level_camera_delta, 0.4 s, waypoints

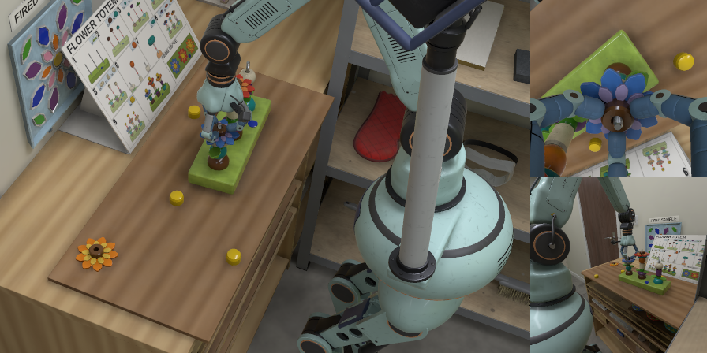R -7 1223 1225, 1 100 0, -100 1 -9, 28, tips 0 -23 132, 19 9 133, -19 9 132. Base. Camera 1378, 6 74 67, 100 -8 0

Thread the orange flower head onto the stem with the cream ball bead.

R475476475500498500512t500494500i506504500m495504500 B500500500
